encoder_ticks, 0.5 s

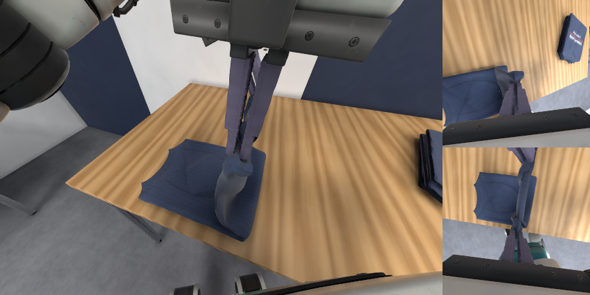R joints 148 26 -101 108 -37 87 105, 289 -56 268, 3 6 -100, -46 -89 -7, 8. L joints 112 -9 -77 39 -59 100 32, 461 -137 266, -20 -39 -90, -41 -80 44, 7. Torso joints 238. Base. Head -8 45. Camera 150 -11 409, 70 -10 -71, -14 -99 0
3735,2348,902,3279,1629,3043,3237,8,3324,1940,1177,2494,1373,3185,2416,7,238,0,0,2048,1956,2561

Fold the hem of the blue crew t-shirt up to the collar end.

3756,2361,914,3253,1658,3121,3225,6,3337,1912,1208,2445,1399,3183,2419,5,238,0,0,2048,1957,2561
